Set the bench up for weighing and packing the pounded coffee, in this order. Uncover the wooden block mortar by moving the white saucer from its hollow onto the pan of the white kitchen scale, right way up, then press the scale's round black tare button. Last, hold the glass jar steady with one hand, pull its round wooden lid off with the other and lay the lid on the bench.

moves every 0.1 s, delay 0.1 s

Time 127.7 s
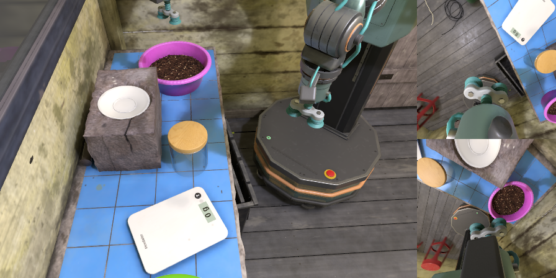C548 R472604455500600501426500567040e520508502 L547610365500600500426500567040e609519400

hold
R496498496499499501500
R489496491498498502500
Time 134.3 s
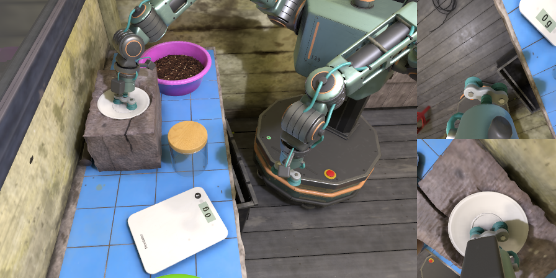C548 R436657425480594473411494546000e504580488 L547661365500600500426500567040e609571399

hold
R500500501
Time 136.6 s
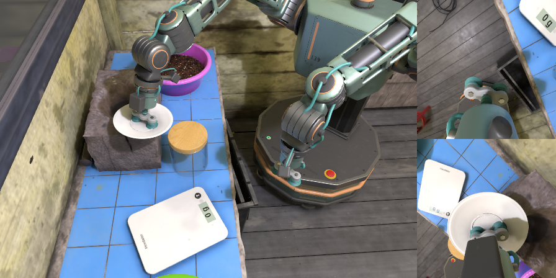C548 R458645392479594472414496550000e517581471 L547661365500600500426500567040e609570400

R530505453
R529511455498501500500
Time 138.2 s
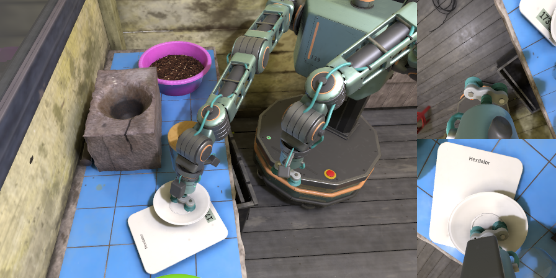C548 R480684358479593470419500558000e529626444 L547661365500600500426500567040e609570399

hold
R499503499500501500530
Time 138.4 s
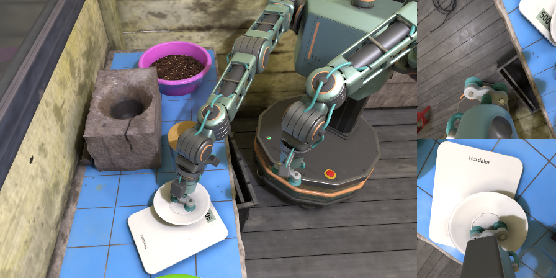C548 R480684358479593471419500558000e529626444 L547661365500600500426500567040e609570399

hold
hold
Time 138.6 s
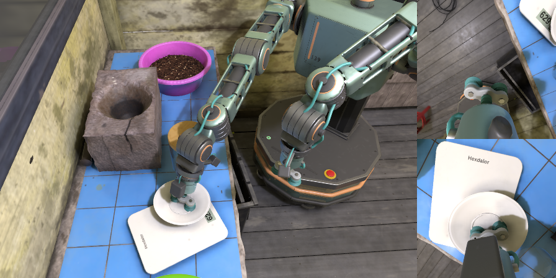C548 R480684358479593471419500559000e529627444 L547661365500600500426500567040e609571399

hold
R500502498
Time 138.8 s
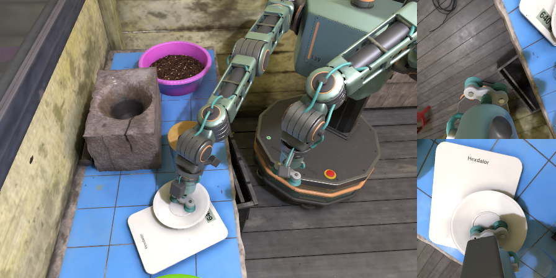C548 R480685358479593471419500559040e529628444 L547661365500600500426500567040e609571399

R498501494497499502500
R496500490494499504500
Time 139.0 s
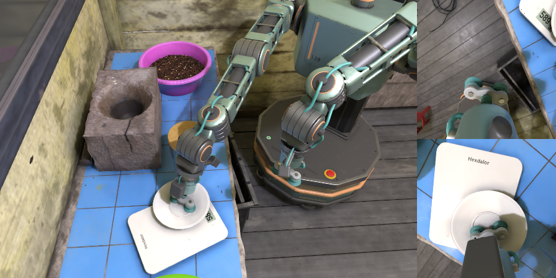C548 R480684357478593470419500559040e529628444 L547661365500600500426500567040e609571399

R494500486491500506500
R493499484490500507500
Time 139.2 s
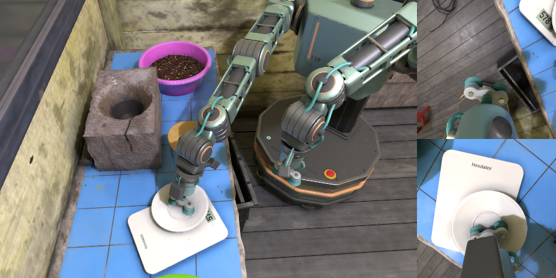C548 R479684355475591466419500558040e529628444 L547661365500600500426500567040e609571399

R494500483489500508500
R494499483488500509500
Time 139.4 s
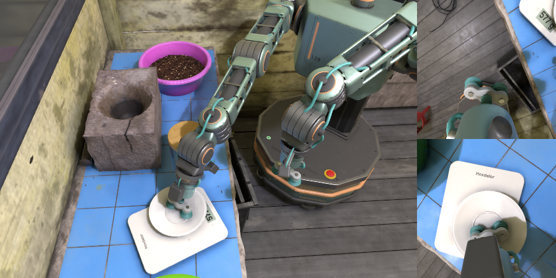C548 R477684352471587459419500559040e529629444 L547661365500600500426500567040e609570399

R495499485490500507500
R496500489493500505500
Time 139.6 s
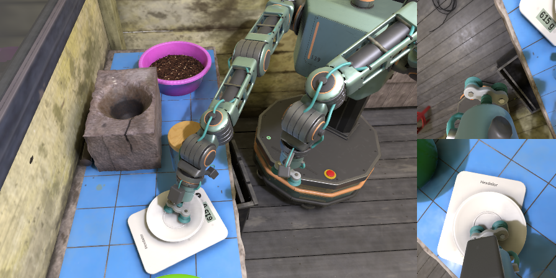C548 R476683349466581452419500559040e530628444 L547661365500600500426500567040e609570399

R498502494495500503500
R499502498
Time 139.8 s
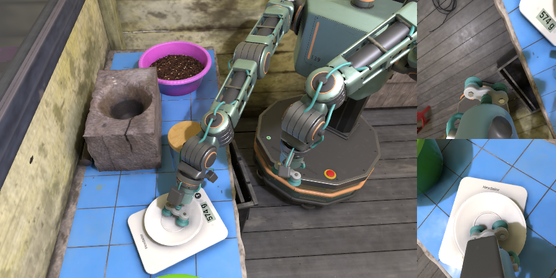C548 R475683346463577449419500558040e530629444 L547661365500600500426500567040e609570399

hold
R500502499
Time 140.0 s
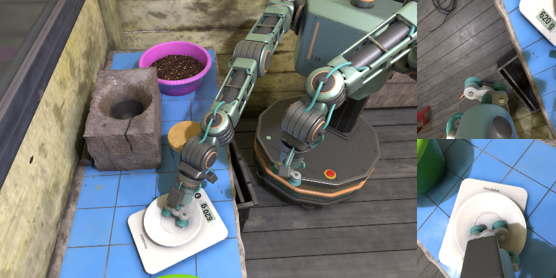C548 R475683346463577448419500558040e530629444 L547661365500600500426500567040e609570399

hold
hold
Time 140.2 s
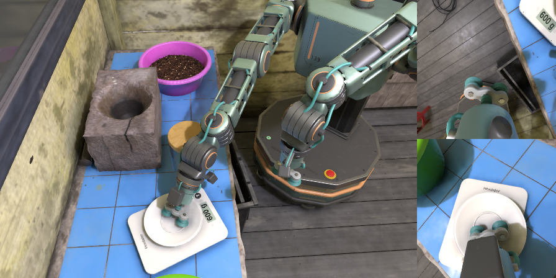C548 R475683346463577448419500559040e530629444 L547661365500600500426500567040e609571399

R501494501502500499500
R501487502504500498500
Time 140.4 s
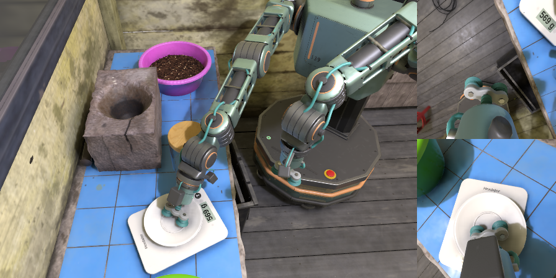C548 R475683346463577448419500558040e530629444 L547661365500600500426500567040e609571399

R502483503504500497500
R504484505505500497500
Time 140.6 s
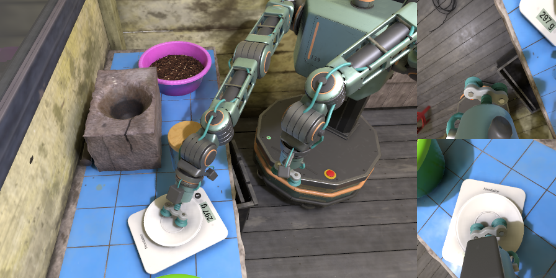C548 R475680347464580451419500559040e530629443 L547661365500600500426500567040e609571399

R505486508506501496500
R508489512508501494500
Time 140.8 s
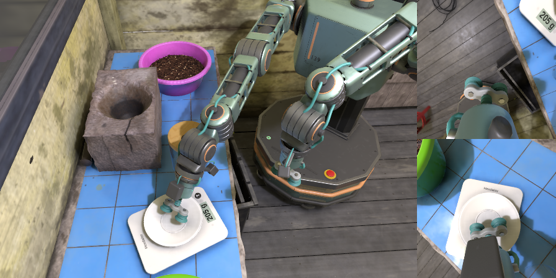C548 R476676348466582454419500559040e530627443 L547661365500600500426500567040e609571399

R510491516511500492500
R513493520513500490500
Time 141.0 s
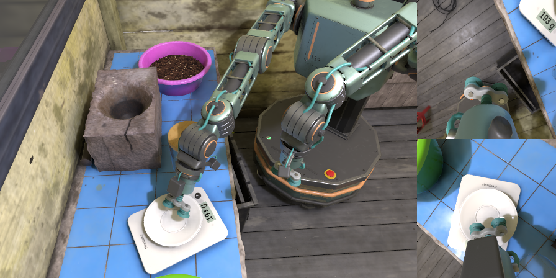C548 R478674351470586459420500559040e531625443 L547661365500600500426500567040e609571399

R515498521514501489500
R515502523514501489500
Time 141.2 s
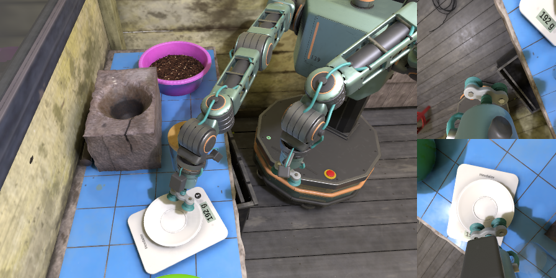C548 R481673355476592468420500559040e531623444 L547661365500600500426500567040e609571399

R515504523514501490500
R513503521512500492500
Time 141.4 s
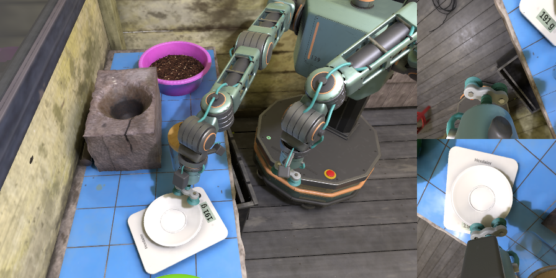C548 R484674360484596477420501560040e531622444 L547661365500600500426500567040e609571399

R511502516510500493500
R508502512507500495500
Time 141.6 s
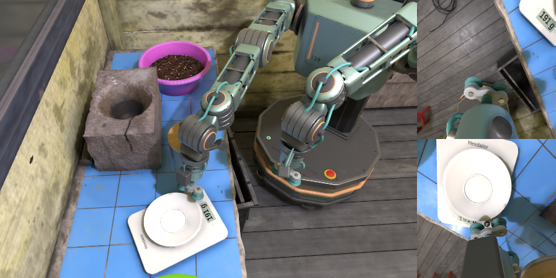C548 R487674363489598485420500560040e531620444 L547661365500600500426500567040e609571399

R505502508505500497500
R503500505503500498500
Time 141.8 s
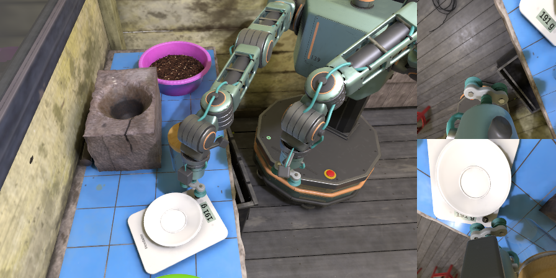C548 R488674366492599490420500560040e531620444 L547661365500600500426500567040e609570399

hold
R500501501
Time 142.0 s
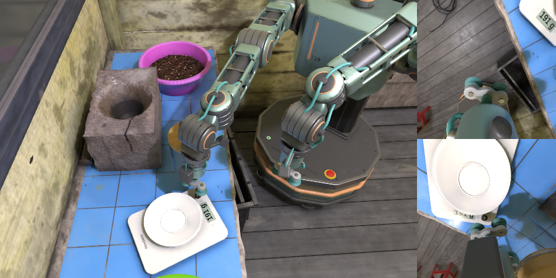C548 R488674366493599491420500560040e531620444 L547661365500600500426500567040e609571399

hold
hold
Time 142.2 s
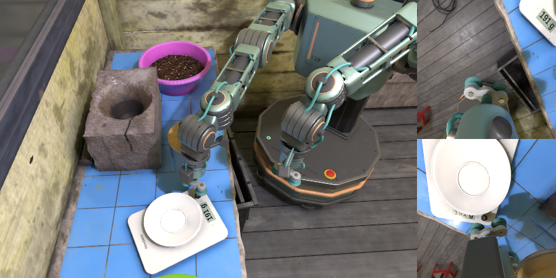C548 R488675367493599491420500560040e530620444 L547661365500600500426500567040e609570399

R500509501
R500518501
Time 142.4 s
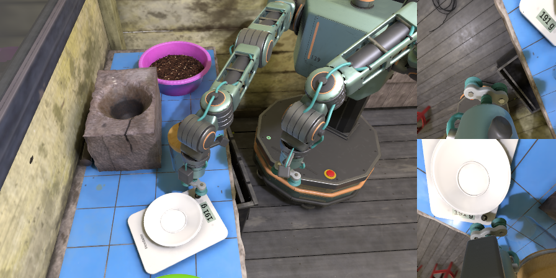C548 R488675367493599491420500560040e530620444 L547661365500600500426500567040e609570399

R500522501500501500500
R500520501
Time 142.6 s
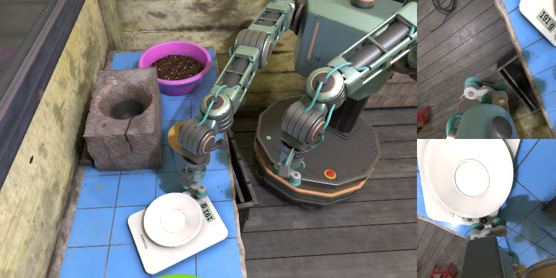C548 R488680367493599492420500560040e530621444 L547661365500600500426500567040e609570399

R500516501
R500514501
